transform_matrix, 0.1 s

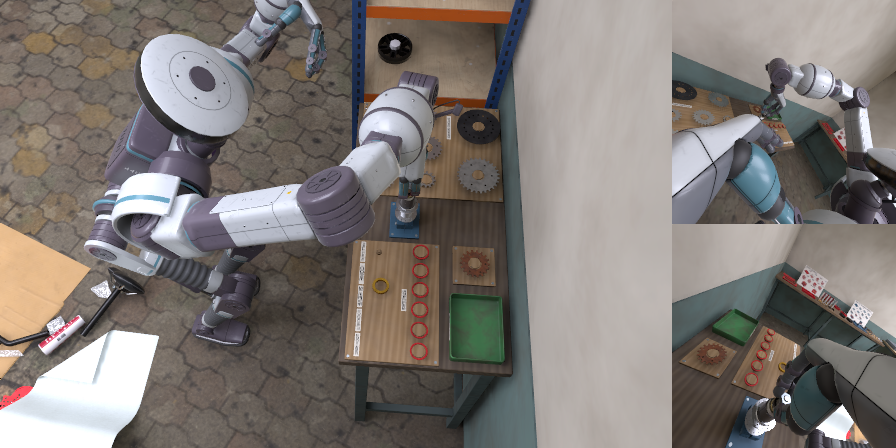R 639 31 982, 1 1 -100, -9 -100 -1, 9, tips 21 39 153, 34 67 155, 9 70 155. L 296 269 1151, -40 -86 -32, -92 35 20, 119, tips 21 14 152, 30 -130 154, 6 -130 154. Base. Camera 604 -827 2341, -9 47 -88, 99 14 -2
right matrix: 0.996 -0.093 0.005 0.639 -0.093 -0.996 0.008 0.031 0.005 -0.009 -1.000 0.982; gripper: 0.009; thumb: 0.021 0.039 0.153; index: 0.034 0.067 0.155; middle: 0.009 0.070 0.155
left matrix: 0.057 -0.915 -0.399 0.296 -0.367 0.353 -0.861 0.269 0.929 0.195 -0.316 1.151; gripper: 0.119; thumb: 0.021 0.014 0.152; index: 0.030 -0.130 0.154; middle: 0.006 -0.130 0.154
base: 0.000 0.000 0.000

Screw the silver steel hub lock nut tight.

right matrix: 0.999 0.046 0.005 0.640 0.046 -0.999 0.009 0.032 0.006 -0.008 -1.000 0.983; gripper: 0.013; thumb: 0.021 0.036 0.153; index: 0.034 0.071 0.155; middle: 0.009 0.074 0.154
left matrix: 0.057 -0.915 -0.399 0.296 -0.366 0.353 -0.861 0.269 0.929 0.195 -0.315 1.151; thumb: 0.021 0.013 0.152
